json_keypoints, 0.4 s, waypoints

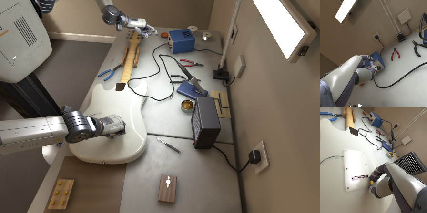R 509 -123 81, 0 0 -100, 40 91 0, 17, tips 15 31 124, 24 63 125, 6 63 126, -10 40 66, -22 39 60. L 430 464 138, 32 20 -93, -79 -48 -37, 0, tips 33 -78 94, 29 -110 121, 5 -40 64, -10 -37 59, -22 -37 54. Base. Camera 791 -405 716, -19 58 -79, 95 31 0
{"right": {"points": [508.3, -123.0, 200.9, 501.0, -139.8, 80.9, 516.0, -105.9, 80.9], "thumb": [14.9, 30.8, 124.3], "index": [23.8, 62.8, 125.2], "middle": [5.9, 63.1, 125.6], "ring": [-9.9, 40.0, 65.8], "little": [-21.6, 39.5, 59.5]}, "left": {"points": [391.3, 440.7, 249.7, 421.7, 459.3, 134.7, 437.6, 469.0, 142.2], "thumb": [33.0, -78.1, 94.5], "index": [29.2, -110.4, 121.0], "middle": [5.3, -40.4, 64.0], "ring": [-10.0, -37.3, 59.0], "little": [-21.9, -37.2, 54.0]}, "base": [0.0, 0.0, 0.000]}

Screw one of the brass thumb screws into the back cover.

{"right": {"points": [508.0, -123.2, 201.1, 502.7, -135.9, 81.0, 514.2, -110.2, 81.1], "thumb": [14.8, 35.8, 124.3], "index": [23.8, 58.8, 125.2], "middle": [5.9, 57.6, 125.7], "ring": [-10.0, 40.8, 65.0], "little": [-21.4, 39.5, 59.7]}, "left": {"points": [391.2, 440.9, 249.2, 421.6, 459.5, 134.2, 437.4, 469.2, 141.7], "thumb": [33.2, -78.3, 94.8], "index": [29.1, -110.7, 120.7], "middle": [5.3, -40.4, 63.9], "ring": [-10.1, -37.4, 58.8], "little": [-21.7, -37.0, 54.4]}, "base": [0.0, -0.1, 0.000]}
